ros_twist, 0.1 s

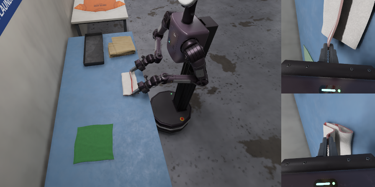R 432 -115 55, 84 -2 -54, -54 2 -84, 3. L 456 139 46, 83 -2 -56, -56 1 -83, 3. Base. Camera 576 941 1105, -13 -59 -80, -98 21 0

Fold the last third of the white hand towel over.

right_twist: {linear: {x: -0.016, y: 0.004, z: -0.040}, angular: {x: -0.03, y: -0.07, z: 0.00}}
right_gripper: {position: 0.006}
left_twist: {linear: {x: -0.007, y: -0.001, z: -0.047}, angular: {x: -0.09, y: -0.02, z: 0.00}}
left_gripper: {position: 0.000}
cmd_vel: {linear: {x: 0.000, y: 0.000}, angular: {z: 0.00}}
